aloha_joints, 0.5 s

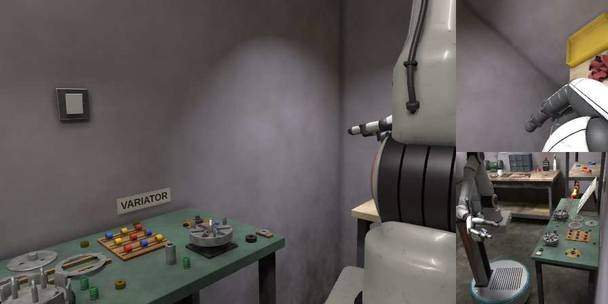R joints 101 3 137 91 64 -67, 222 -517 284, 97 -15 -21, -19 -97 -18, 48, tips 27 20 181, 31 116 183, 9 62 105, -14 56 94, -30 54 88. Torso joints 541. Camera 66 444 370, 53 -84 -14, -85 -53 -3
[1.755, 0.048, 2.391, 1.587, 1.122, -1.163, 0.35, 0.027, 0.020, 0.181, 0.031, 0.116, 0.183, 0.009, 0.062, 0.105, -0.014, 0.056, 0.094, -0.030, 0.054, 0.088, 0.541]

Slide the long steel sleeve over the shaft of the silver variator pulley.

[1.754, 0.047, 2.392, 1.587, 1.121, -1.162, 0.20, 0.029, 0.038, 0.177, 0.030, 0.107, 0.181, 0.008, 0.061, 0.106, -0.014, 0.056, 0.094, -0.029, 0.054, 0.088, 0.541]
